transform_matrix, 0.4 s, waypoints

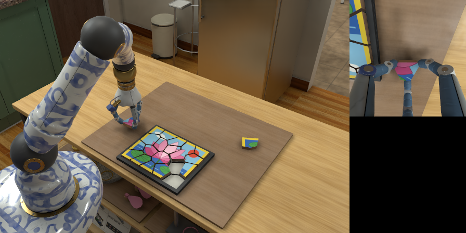R 436 36 42, 0 1 -100, 42 91 0, 51, tips 0 -33 146, 28 17 146, -29 17 146. Base. Camera -230 -684 828, 62 48 -62, 60 -80 -2
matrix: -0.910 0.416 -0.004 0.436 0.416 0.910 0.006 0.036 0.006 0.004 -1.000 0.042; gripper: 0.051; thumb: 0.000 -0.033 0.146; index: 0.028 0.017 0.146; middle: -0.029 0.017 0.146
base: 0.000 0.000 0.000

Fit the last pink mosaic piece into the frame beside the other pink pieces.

matrix: -0.650 0.760 -0.027 0.425 0.759 0.650 0.022 -0.007 0.034 -0.006 -0.999 0.065; gripper: 0.036; thumb: 0.000 -0.025 0.144; index: 0.017 0.010 0.143; middle: -0.018 0.011 0.143
